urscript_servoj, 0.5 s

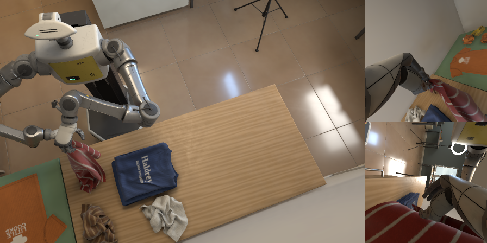R joints 37 72 -65 125 -48 21 37, 452 -90 1012, 62 59 -52, -66 75 5, 34, tips 14 26 134, 25 75 135, 6 76 136, -11 76 131. L joints 82 34 -45 128 52 -100 69, 561 -48 1282, 23 -11 -97, -86 44 -26, 0, tips 17 -40 135, 23 -54 135, 6 -48 133, -11 -51 131. Torso joints 771. Base. Camera 944 396 2459, -32 7 -94, 20 98 0
servoj([0.6518, 1.2534, -1.1300, 2.1772, -0.8462, 0.3710, 0.6451]) # right
rq_move(172) # right
set_thumb([0.014, 0.026, 0.134]) # right
set_index([0.025, 0.075, 0.135]) # right
set_middle([0.006, 0.076, 0.136]) # right
set_ring([-0.011, 0.076, 0.131]) # right
servoj([1.4256, 0.5869, -0.7797, 2.2347, 0.9029, -1.7490, 1.2077]) # left
rq_move(255) # left
set_thumb([0.017, -0.040, 0.135]) # left
set_index([0.023, -0.054, 0.135]) # left
set_middle([0.006, -0.048, 0.133]) # left
set_ring([-0.011, -0.051, 0.131]) # left
set_torso([0.771])
set_base([0.000, 0.000, 0.0000])

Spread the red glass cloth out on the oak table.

servoj([0.6493, 1.1958, -1.1109, 2.1508, -0.8659, 0.4239, 0.5554]) # right
set_index([0.025, 0.076, 0.136]) # right
set_middle([0.006, 0.075, 0.136]) # right
set_ring([-0.011, 0.077, 0.131]) # right
rq_move(254) # left
set_thumb([0.019, -0.062, 0.126]) # left
set_index([0.021, -0.040, 0.130]) # left
set_middle([0.006, -0.045, 0.132]) # left
set_ring([-0.011, -0.052, 0.131]) # left
